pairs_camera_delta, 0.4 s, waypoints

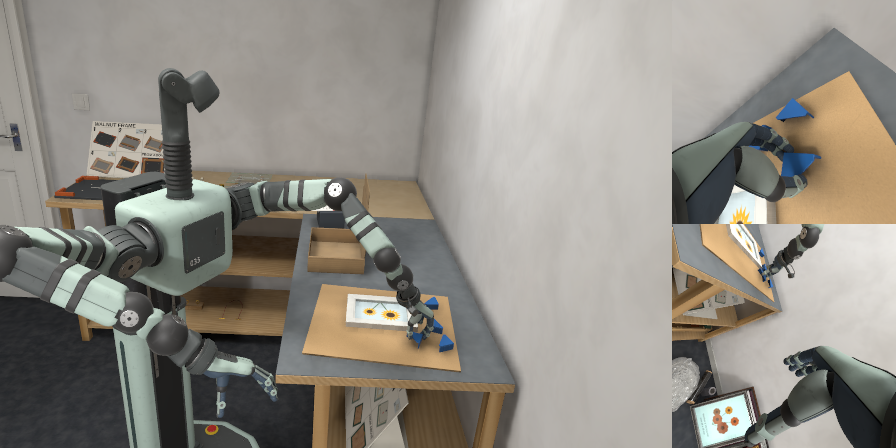R -169 336 931, 23 96 16, 92 -27 30, 81, tips 13 -10 103, 18 89 104, 3 90 105, -11 90 102. L 227 311 1384, -18 93 31, -89 -2 -46, 29, tips 13 -18 104, 20 -59 106, 5 -59 105, -9 -34 52. Base. Camera 831, 5 -92 -38

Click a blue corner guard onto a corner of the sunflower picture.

R: position x=+0 y=+0 z=+0 rotation rx=-0.1 ry=+0.0 rz=+0.0 | L: position x=-15 y=-41 z=+3 rotation rx=-1.3 ry=-6.0 rz=-11.8 grip=-14 thumb thumb_x=+0 thumb_y=-4 thumb_z=-1 index index_x=+0 index_y=+2 index_z=+0 middle middle_x=+0 middle_y=+2 middle_z=-1 ring ring_x=+0 ring_y=+0 ring_z=+0 | base forward=+0 left=+0 turn_left=+0.0
